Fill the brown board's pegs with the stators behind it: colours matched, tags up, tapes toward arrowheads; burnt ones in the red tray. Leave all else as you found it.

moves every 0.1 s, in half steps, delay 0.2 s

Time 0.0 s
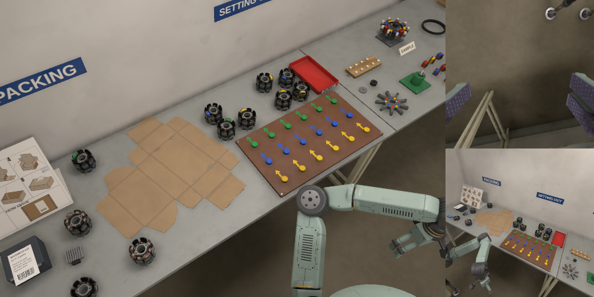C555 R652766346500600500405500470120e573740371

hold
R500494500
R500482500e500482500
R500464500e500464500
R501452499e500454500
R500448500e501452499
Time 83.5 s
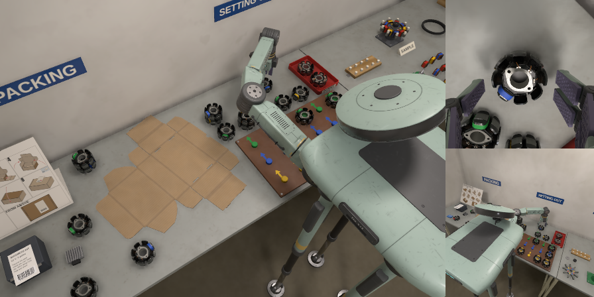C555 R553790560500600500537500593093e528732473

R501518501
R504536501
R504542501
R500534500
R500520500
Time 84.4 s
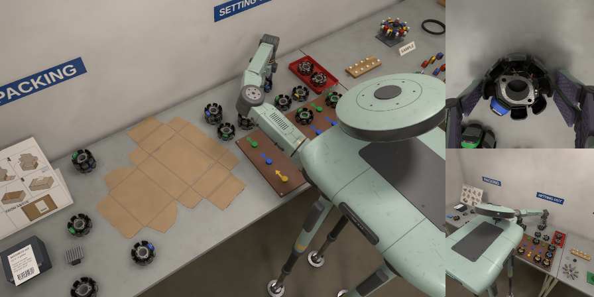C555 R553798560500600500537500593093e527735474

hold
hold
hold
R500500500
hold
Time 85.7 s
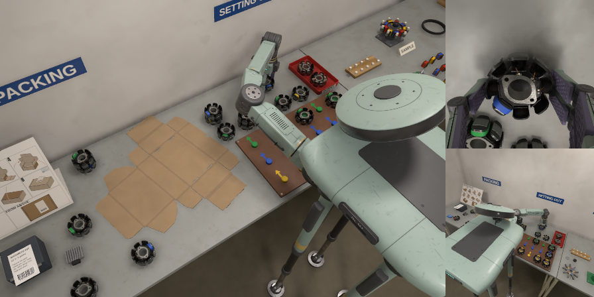C555 R556793558500600500547500588082e527732473

R574476438499584499500
R575488437499586499500
R573494437500586500500
R575496437500588500500
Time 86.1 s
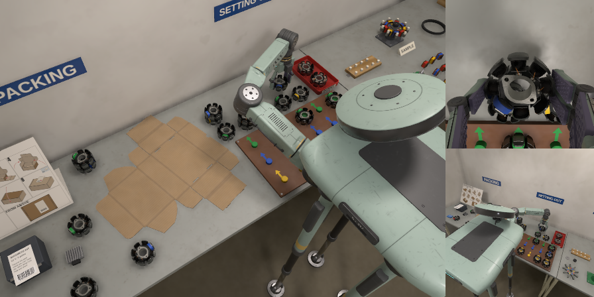C555 R572782545500600500591500541082e524728468

R575496437497588500500
R574496438497584500500
R574498438499584499500
R574500438499586499500
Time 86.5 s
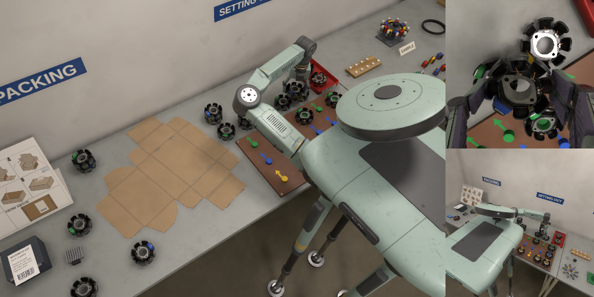C555 R588782531499600500597501477082e524729468

R575500437499588499500
R574502438500584500500e520522528
R574502438500584500500e529522534
R573504440497584500500e533516535
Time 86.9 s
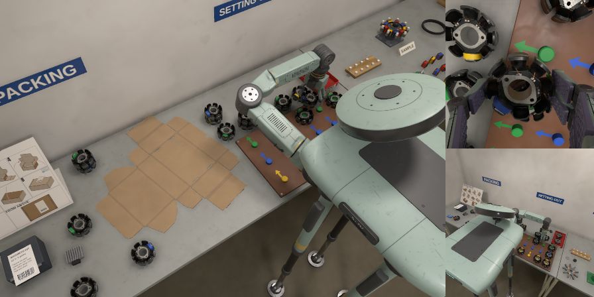C555 R603782519500600500569500428082e526731471

R573504440497584500500
R571506441500582500500
R559506451500568500500
R539506465499546499500
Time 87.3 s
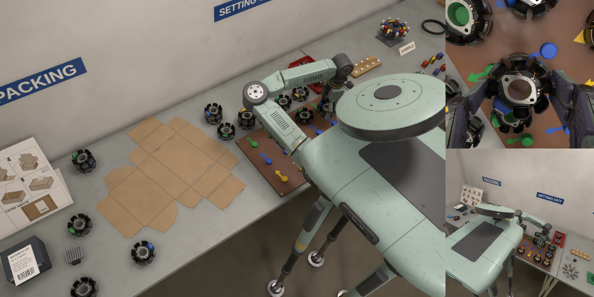C555 R621783504500600500505500400082e536735481

R522504480499528499500
R508500494
hold
hold
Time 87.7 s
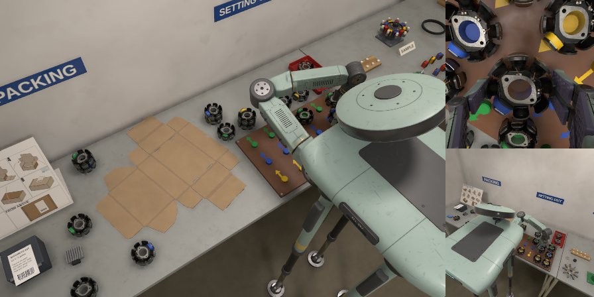C555 R628785498500600500474500403082e540737484

R499516501
R497534503
R497540503
R499532501
